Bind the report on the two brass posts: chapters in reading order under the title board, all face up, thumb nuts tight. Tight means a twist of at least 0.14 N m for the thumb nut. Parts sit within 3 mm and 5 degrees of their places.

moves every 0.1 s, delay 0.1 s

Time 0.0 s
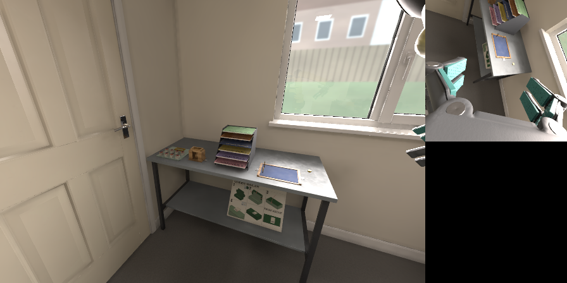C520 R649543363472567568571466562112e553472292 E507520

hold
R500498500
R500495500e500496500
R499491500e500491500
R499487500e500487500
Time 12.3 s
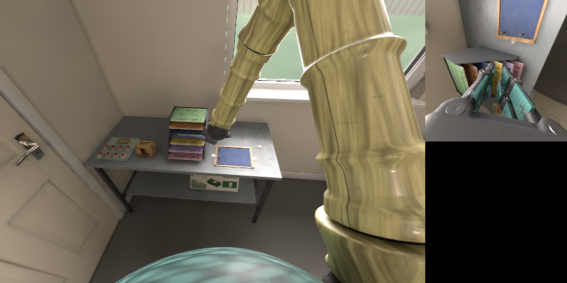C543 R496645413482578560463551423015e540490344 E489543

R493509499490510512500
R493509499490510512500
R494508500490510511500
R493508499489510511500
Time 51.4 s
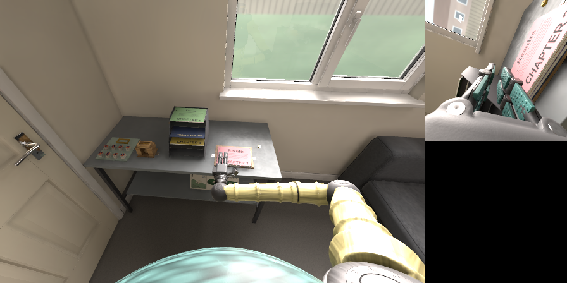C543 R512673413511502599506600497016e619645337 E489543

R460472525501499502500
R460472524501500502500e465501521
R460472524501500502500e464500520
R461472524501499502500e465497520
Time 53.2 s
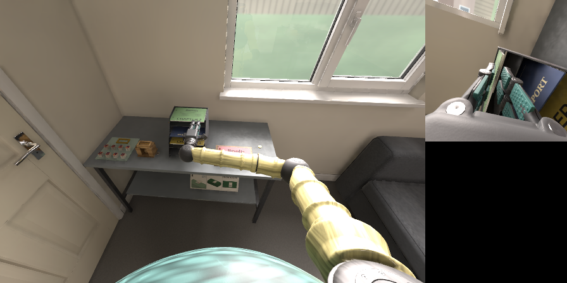C543 R476647447509500600500600500016e586640356 E489543

R500500500
hold
hold
R500500506
R501500513
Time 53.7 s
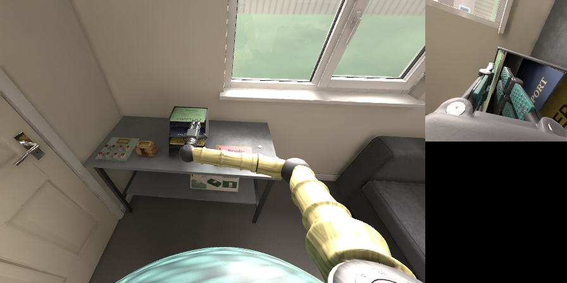C543 R476647448509500600500600500016e586640357 E489543

R501500517
R501500517
R501500515
R501500513
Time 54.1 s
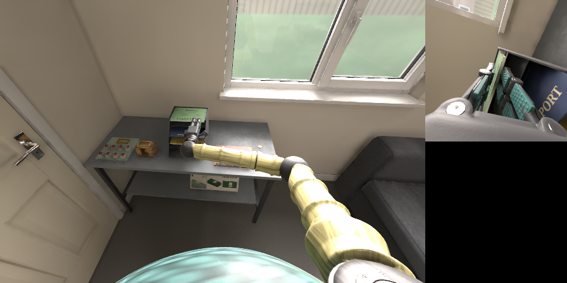C543 R477647455509499600500600501016e585638358 E489543

R501500507
R500500502
hold
hold
hold
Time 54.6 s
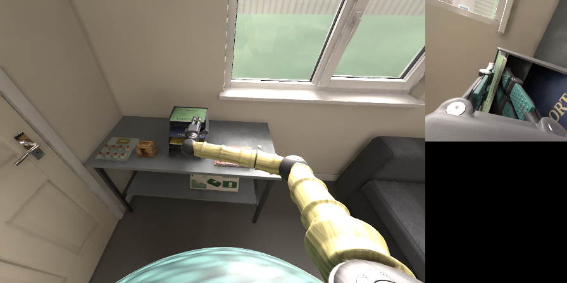C543 R477647457509500600500600500016e584638358 E489543

R500499500500500500484
hold
hold
hold
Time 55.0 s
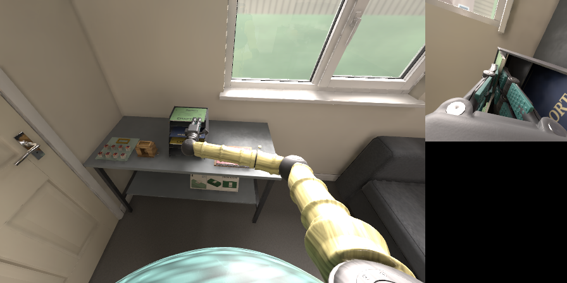C543 R477647457509500600500600500005e584637358 E489543

R499499498
R498497489
R498494478
R497495465
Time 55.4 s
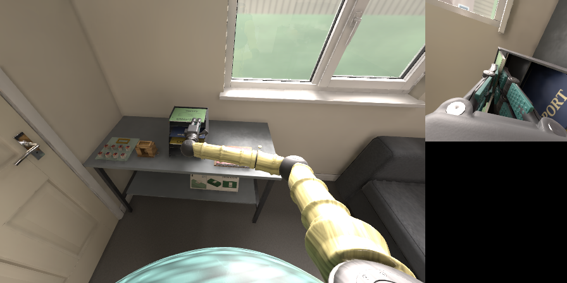C543 R477646452509500600500600500005e586638358 E489543

R496497455
R495499449
R495499448
R497499452
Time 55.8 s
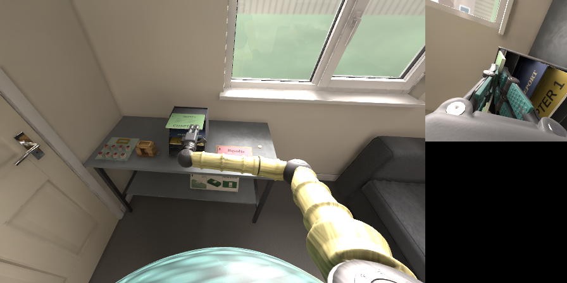C543 R475645431508500600500600500005e589642355 E489543

R501500459
R512500469500501500500
R524500479
R538499488
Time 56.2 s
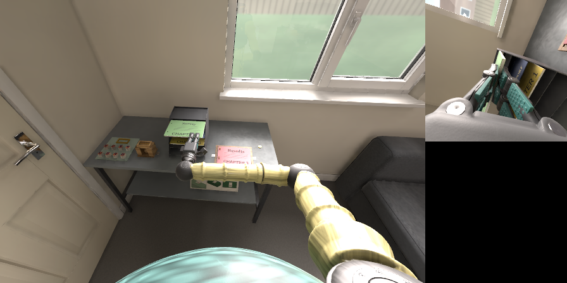C543 R480645417509501600501600499005e595644351 E489543

R547499493500501499500e545494484
R552500496
R554500496
R554500495500500499500
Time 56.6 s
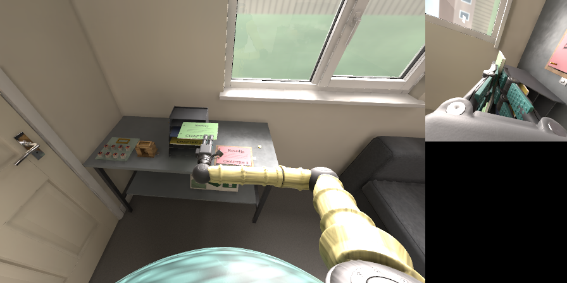C543 R498645415509501600502600498005e610641346 E489543

R554499495
R555499495500501499500
R554500495
R553502496500501499500e545480469
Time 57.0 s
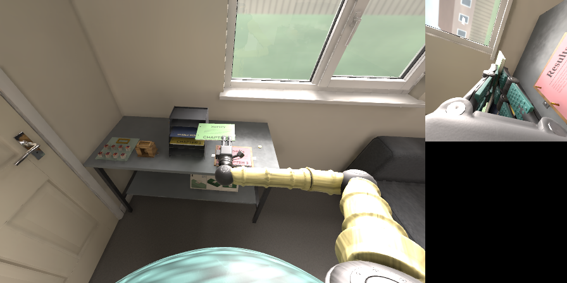C543 R525646412510502600503600498005e637630333 E489543

R551505496
R546516496500501499500
R538528497499501499500
R525540499
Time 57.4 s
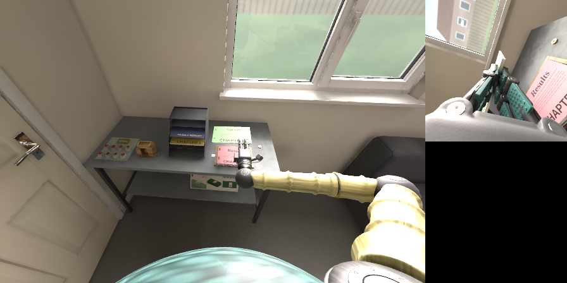C543 R545653411510503599505600496005e651623321 E489543

R516548501499500499500e502511490
R510551501499500498500e497516493
R509547500e496515495
R507536499e496511497
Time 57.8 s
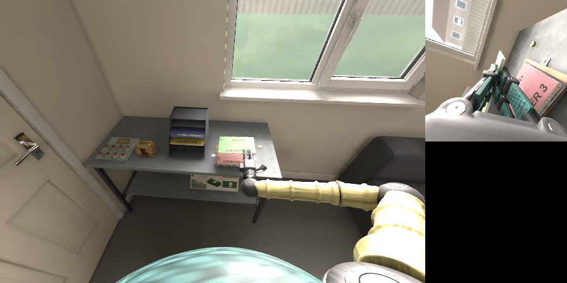C543 R551674411510504599507600496005e651628317 E489543

R506524500e498507497
R504511500499501500500
R501504499
R499500500500500500500
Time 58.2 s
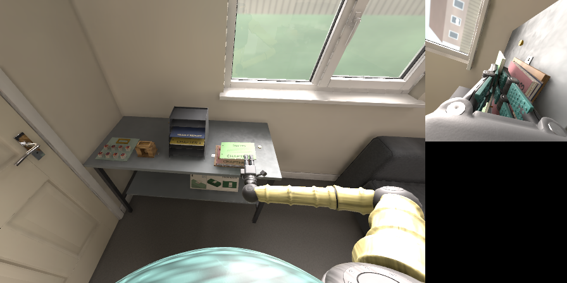C543 R553681411511505599507600494005e650630317 E489543

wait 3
R500499499
R499500499
R495501499501500500500
R490502500501500499500
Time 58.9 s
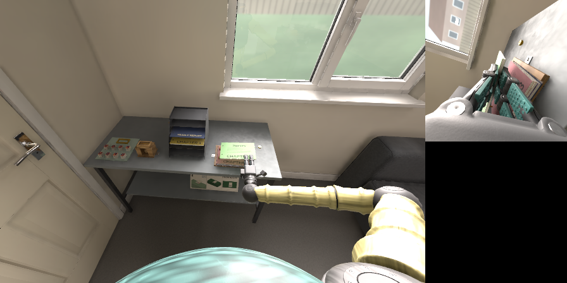C543 R553681411511505599507600494005e650631317 E489543

R488502500501500498500
R489502499
R494502500
R497503501
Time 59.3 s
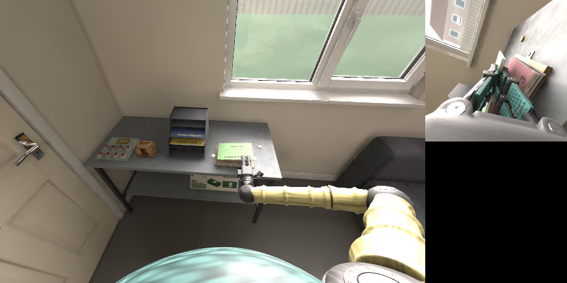C543 R549682411511504599509599495005e647633319 E489543

R499503501
R500503501
R500504500
R499506499
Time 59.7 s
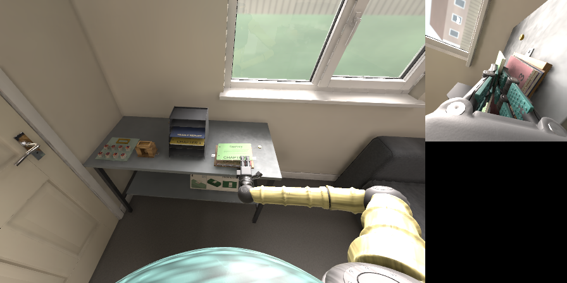C543 R548684412511504599509599495005e646634319 E489543

R499509499
R499510499
hold
R499501500
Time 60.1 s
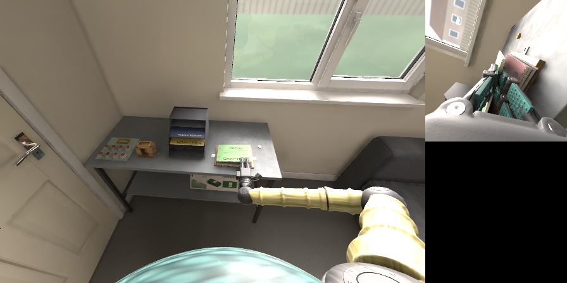C543 R548688412512503599509599495005e645636319 E489543

hold
hold
R499500499500499500510
hold
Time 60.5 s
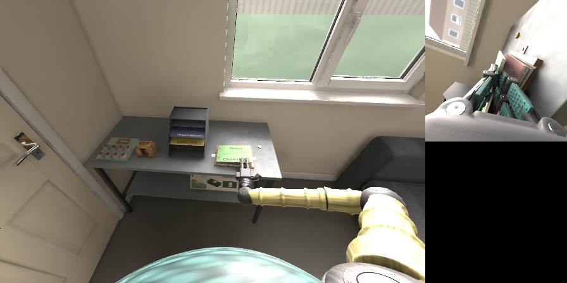C543 R548688412511504599509599495008e645636319 E489543

hold
R500499500
R499499499
R494499494
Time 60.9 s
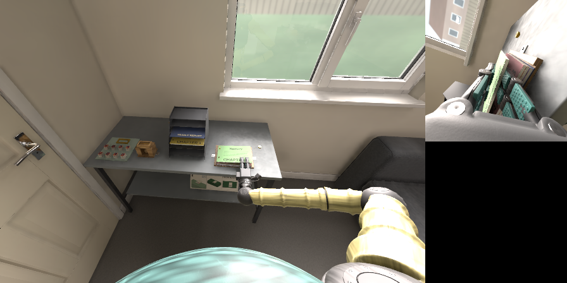C543 R548688412510504599509599495016e645636319 E489543

R487499486
R478500478
R471499473e486519501
R466497478
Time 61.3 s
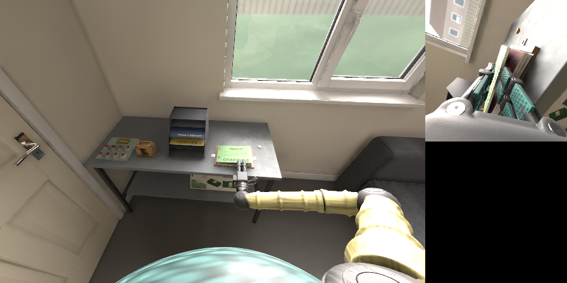C543 R539687403510504599509599495016e642640320 E489543

R463496487501500501500
R459493500
R455491507501500502500
R453489511501500502500
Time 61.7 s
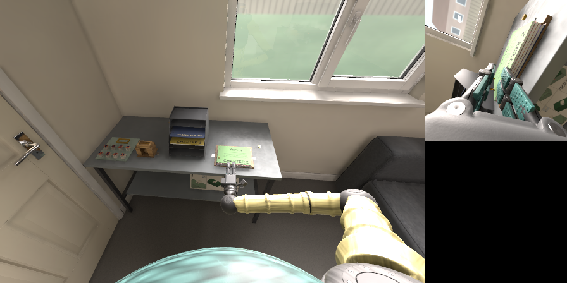C543 R522685402510503599507600496016e629648326 E489543

R452489511501500502500
R452489512501499502500e461516517
R451489511501499502500
R452489511501499502500
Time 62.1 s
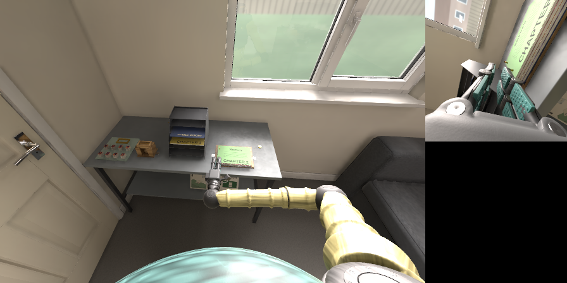C543 R501680407510502599504600498016e612654334 E489543

R452488511501499502500
R455490511501499502500
R459491513501500502500
R467492519500500502500
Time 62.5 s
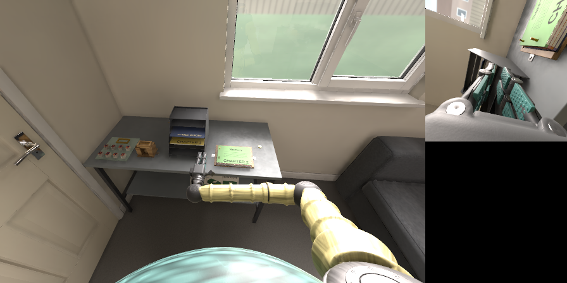C543 R484676411509500600502600500016e598657339 E489543

R476494525500499501500
R488496525
R497498520
R501500510
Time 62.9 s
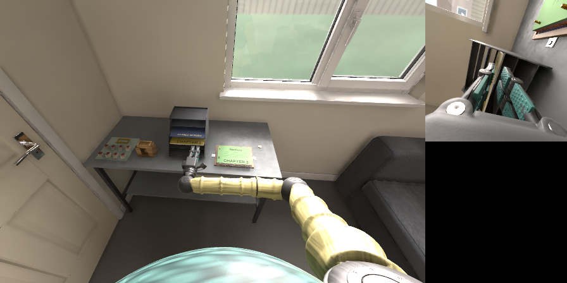C543 R475674422509500600500600500016e587656345 E489543

R501500503
hold
hold
hold
R500500507
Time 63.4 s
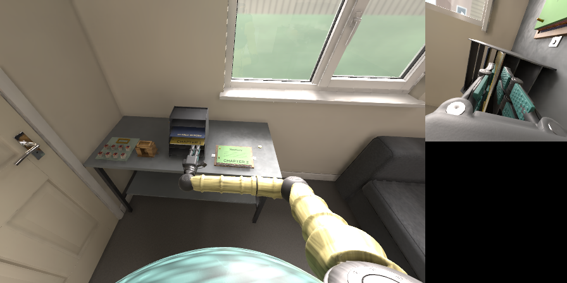C543 R475674423509500600500600500016e587656345 E489543

R501500514
R501499517
R501500517
R501500516
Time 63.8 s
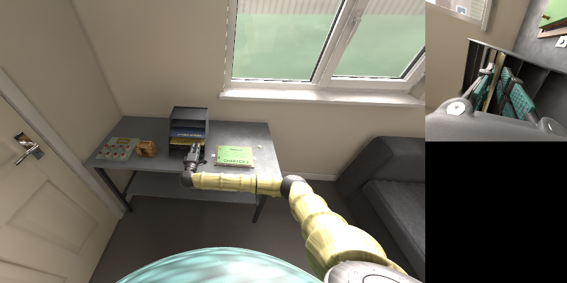C543 R476674430509500600501600500016e586655346 E489543

R501500513
R501500508
hold
hold
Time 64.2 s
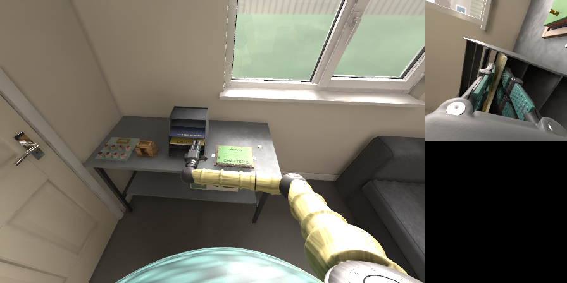C543 R476674434509500600500600500016e586654347 E489543

hold
R500500499500500501484
hold
hold
hold
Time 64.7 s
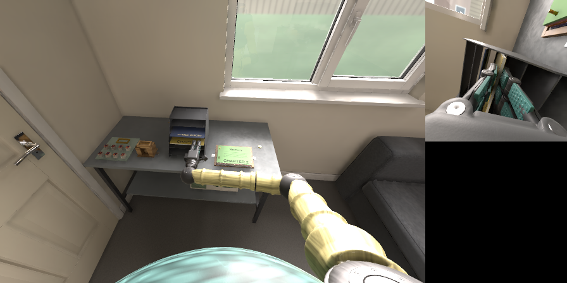C543 R476674434509500600500600500006e586654347 E489543

R499498495
R498495486
R497494474
R497496462
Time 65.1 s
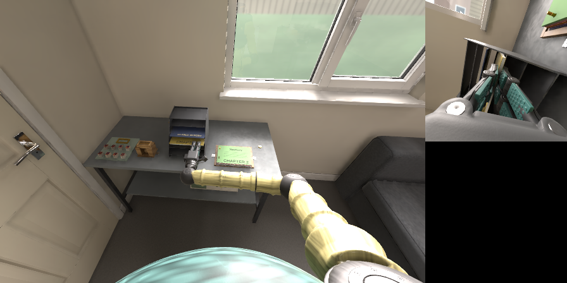C543 R476673429509501600500600499005e587654346 E489543

R496499454501500500500
R495499450
R495499451
R496499455
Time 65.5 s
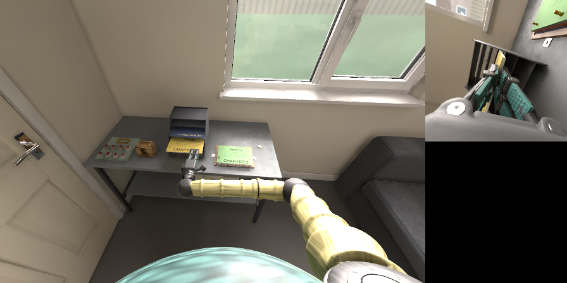C543 R474672409508501600500600499005e588659342 E489543

R503499463
R513500471
R525499481501500499500
R536500489
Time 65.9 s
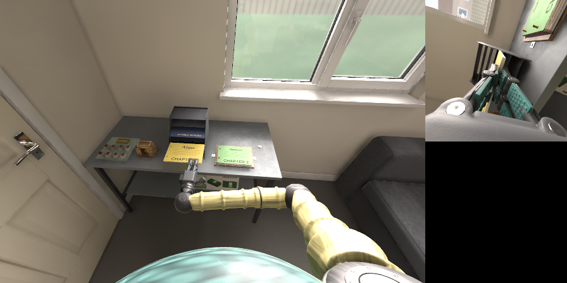C543 R477672394508501600500600499005e594661338 E489543

R544500495500501499500
R549500496500501499500
R552499496
R552499496500501499500
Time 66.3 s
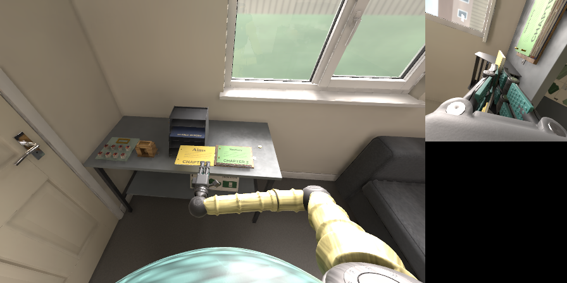C543 R497672391508501600502600499005e614655332 E489543

R552499496
R552500495500501499500
R552501495e545477476
R551500496501500499500e543476475
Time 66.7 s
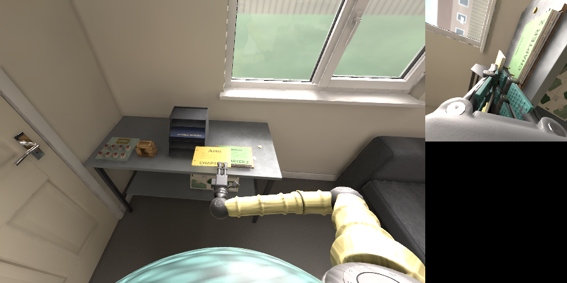C543 R519672390509502600503600498005e634645324 E489543

R549500498500500499500
R545502502500501499500
R537505511500501498500
R527509523500501498500
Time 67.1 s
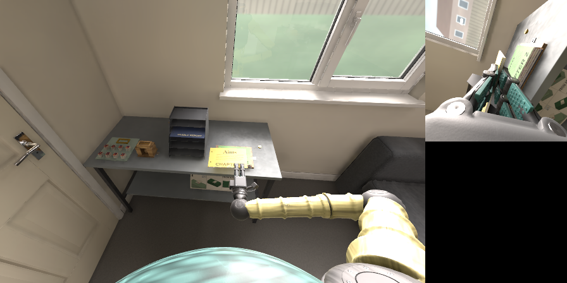C543 R540673390509502600505600498005e649634316 E489543

R518512533500501498500
R510514539499501498500
R505512536e494502507
R502508527
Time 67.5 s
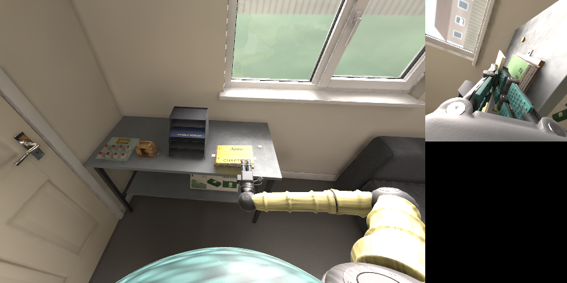C543 R547679405511502599509600497005e648632318 E489543

R501505515
R500502506
R500500502
hold
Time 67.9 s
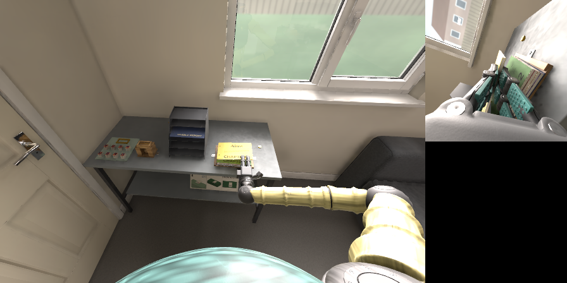C543 R548681410511503599509600496005e647633319 E489543

hold
hold
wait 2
R498499499
hold
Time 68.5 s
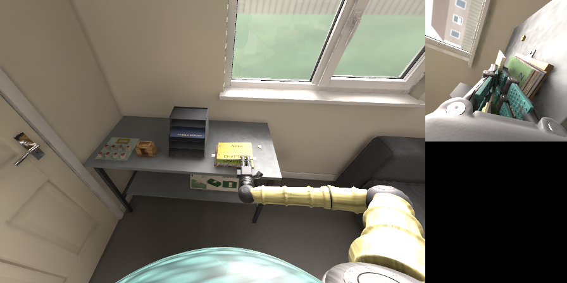C543 R548681410511503599509600496005e647633319 E489543

R499499500
hold
hold
R499501500501500499500
R499502500501500498500
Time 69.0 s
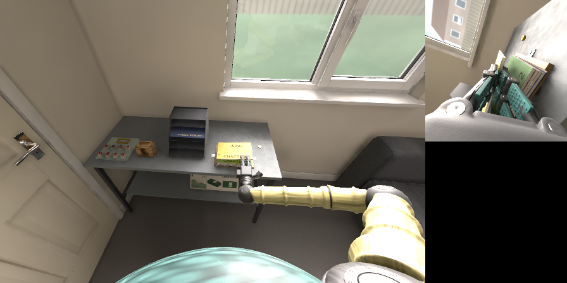C543 R548681411511503599509600496005e647633319 E489543

R499503501500500498500
R500503502
R500503501
R500503501
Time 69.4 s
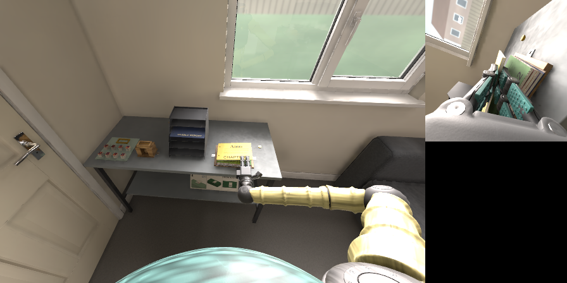C543 R548683411511503599511599496005e646633320 E489543

R499503500
R499504499
R500505499
R500506500
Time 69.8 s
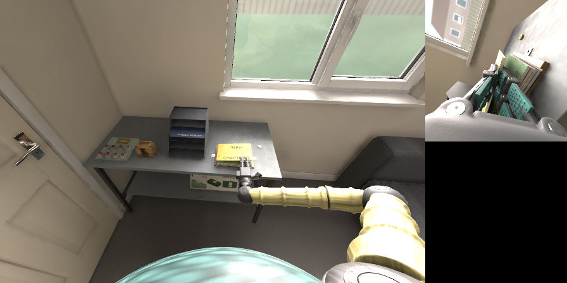C543 R548685411511503599511599496005e646634320 E489543

hold
R499501499
hold
hold
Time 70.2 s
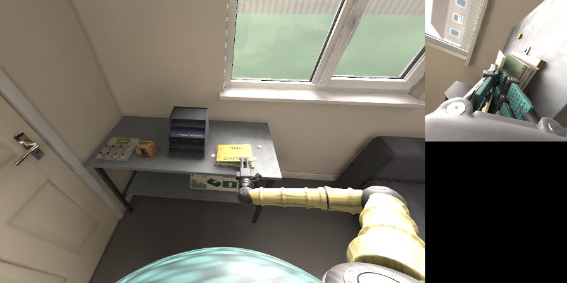C543 R548686411511503599511599496005e645635320 E489543

R500499500500500500510
hold
hold
R499500499
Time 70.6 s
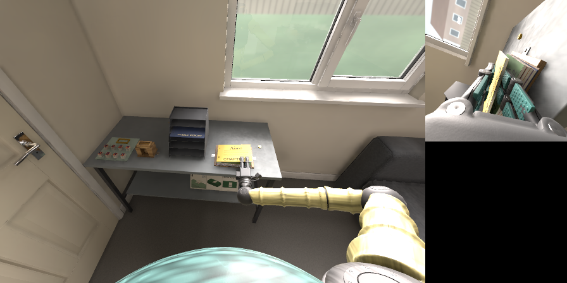C543 R548686411511503599511599496016e645635320 E489543

R498500498
R493500493
R486499486
R477499477
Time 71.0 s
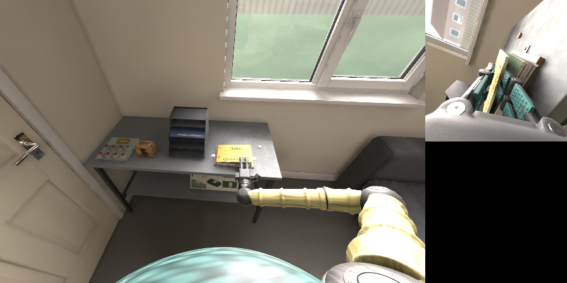C543 R545686408511503599511599496016e644636320 E489543

R471499473e487517501
R467496480e482519504
R464493492501500501500
R460490504501500502500
